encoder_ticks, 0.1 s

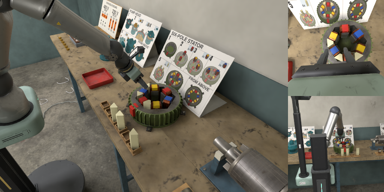R joints 49 27 29 111 4 17 -29, 582 -207 149, 52 1 -85, 0 -100 -1, 50. Torso joints 490. Camera 222 -854 656, 39 68 -62, 86 -52 -3
2610,2360,2376,3306,2088,2236,1713,50,490

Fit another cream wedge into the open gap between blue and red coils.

2723,2337,2439,3359,2109,2234,1643,61,490
